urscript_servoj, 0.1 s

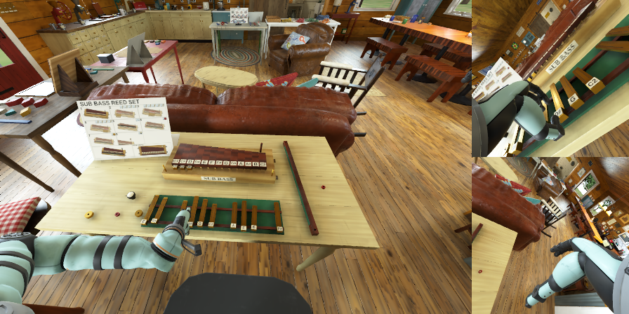R joints 103 100 -70 99 -130 108 -165, 451 -454 1309, 0 0 -100, 88 -48 0, 81, tips 13 -10 103, 18 89 104, 3 90 105. L joints 29 56 -79 129 14 -98 129, 337 194 838, 22 3 -98, -97 -11 -22, 15, tips 14 -20 90, 14 -59 91, 5 -37 62. Torso joints 319. Base. Camera 102 4 1450, 69 4 -73, 6 -100 0
servoj([1.7914, 1.7480, -1.2229, 1.7225, -2.2718, 1.8859, -2.8862]) # right
rq_move(0) # right
set_thumb([0.013, -0.010, 0.103]) # right
set_index([0.018, 0.089, 0.104]) # right
set_middle([0.003, 0.090, 0.105]) # right
servoj([0.5063, 0.9748, -1.3770, 2.2546, 0.2519, -1.7189, 2.2569]) # left
rq_move(207) # left
set_thumb([0.014, -0.020, 0.090]) # left
set_index([0.014, -0.059, 0.091]) # left
set_middle([0.005, -0.037, 0.062]) # left
set_torso([0.319])
set_base([0.000, 0.000, 0.0000])

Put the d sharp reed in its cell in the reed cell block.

servoj([0.5049, 0.9495, -1.4095, 2.1958, 0.2119, -1.6896, 2.2801]) # left
rq_move(208) # left
set_base([0.000, 0.000, 0.0001])
